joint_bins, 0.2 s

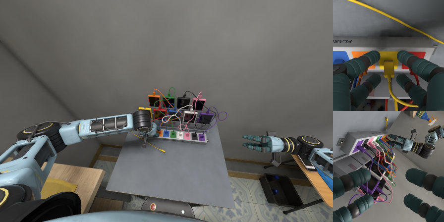R joints 11 72 -33 79 156 -82 -149, 410 -312 148, 9 97 -21, -58 22 78, 37, tips 19 -27 111, 19 27 111, -19 27 111, -19 -27 111. L joints 56 46 -80 118 44 -81 -17, 451 137 68, 34 0 -94, -1 100 0, 21, tips 19 18 131, 19 -19 131, -19 -18 131, -19 19 132. Torso joints 745. Base. Camera 131 8 623, 66 8 -75, 13 -99 0

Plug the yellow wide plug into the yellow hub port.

128 128 128 128 128 128 128 84 128 128 128 128 128 128 128 128 128 128 128 128 128 128 128 128 128 128 128 45 128 127 128 128 130 128 128 135 126 128 122 126 128 128 128 128
